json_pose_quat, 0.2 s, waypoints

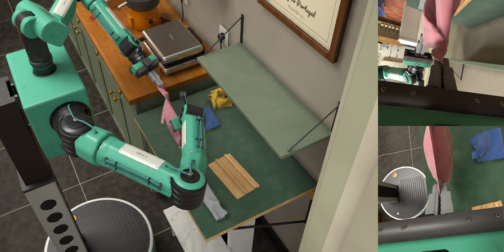R 471 -136 254, -1 60 -80, 100 0 -1, 2. L 474 59 328, 25 -85 -46, 96 29 -2, 2. Base. Camera 25 -1251 1504, 28 63 -72, 89 -45 -5
{"right": {"position": [0.471, -0.136, 0.254], "rotation": [0.228, -0.672, -0.669, -0.222], "gripper": 0.002}, "left": {"position": [0.474, 0.059, 0.328], "rotation": [0.414, 0.504, 0.689, -0.315], "gripper": 0.002}, "base": [0.000, 0.000, 0.000]}

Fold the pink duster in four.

{"right": {"position": [0.466, -0.141, 0.258], "rotation": [0.195, -0.679, -0.682, -0.188], "gripper": 0.000}, "left": {"position": [0.469, 0.062, 0.318], "rotation": [0.409, 0.521, 0.670, -0.334], "gripper": 0.000}}
